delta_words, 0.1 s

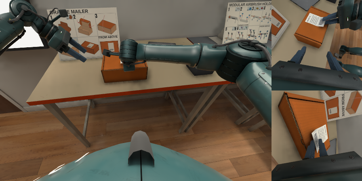R -42 316 499, -10 65 76, -9 -76 64, 14. L -237 259 464, 59 78 18, 29 0 -96, 71. Base. Head 2 47. Camera 427, 0 73 68, 100 0 0

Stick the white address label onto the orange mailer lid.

R right 2 near 9 tipaway 0 B500500500
